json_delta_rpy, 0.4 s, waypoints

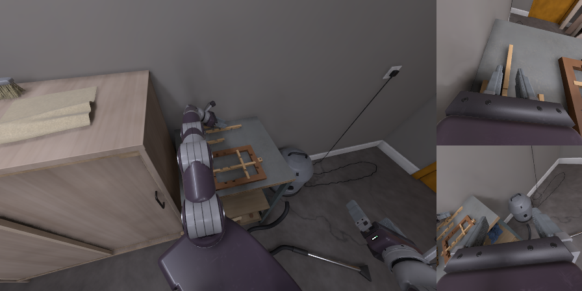R 422 -134 1016, 79 43 -45, 35 -90 -24, 94. L 518 574 854, 73 -39 -57, -47 -88 0, 30. Base. Head 47 49. Camera -6 59 1504, 44 48 -76, 73 -68 0

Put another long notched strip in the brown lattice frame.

{"left": {"position": {"x": 2.6, "y": -1.6, "z": -31.1}}, "base": {"forward": -0.1, "left": 0.1, "turn_left": 0.0}}
